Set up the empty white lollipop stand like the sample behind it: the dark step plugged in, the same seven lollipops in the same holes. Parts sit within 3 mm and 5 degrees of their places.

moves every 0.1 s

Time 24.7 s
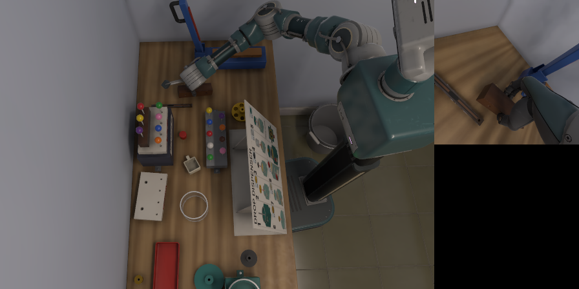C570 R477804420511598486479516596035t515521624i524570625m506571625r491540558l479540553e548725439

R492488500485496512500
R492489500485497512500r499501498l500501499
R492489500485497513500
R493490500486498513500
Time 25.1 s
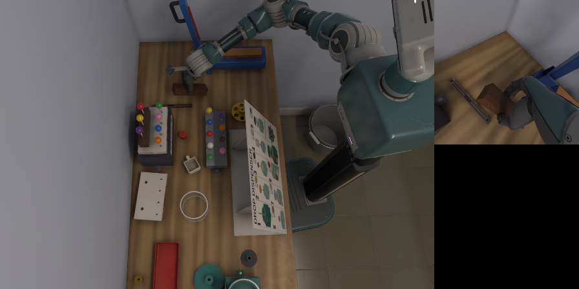C570 R472799419493593463469533589035t515521624i524570625m506571625r490542556l478542551e555719447

R494490500486498514500r500502499
R494490500487498514500
R495490499488498515500
R496491498488498515500e513488511
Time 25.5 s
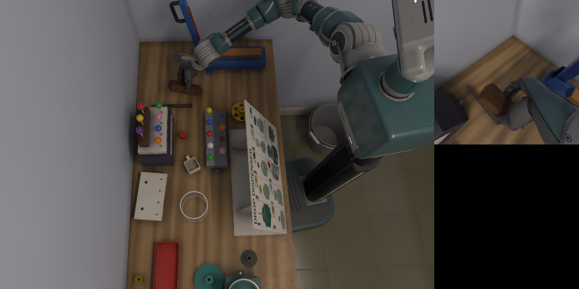C570 R469795418477582447459541582035t515521624i524570625m506571625r490543556l478542551e561715452

R497492498489498516500e513489510
R499492499490499516500
R501493498490499517500
R503492497491498518500
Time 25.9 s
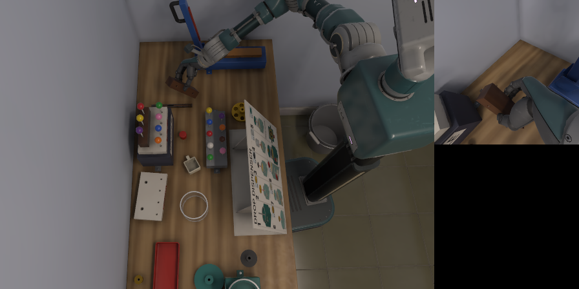C570 R467792418461566436448542574035t515521624i524570625m506571625r490543556l478542551e567711456

R506493495492498518500
R509493494493498518500
R513494495494497518500
R516495495495497518500
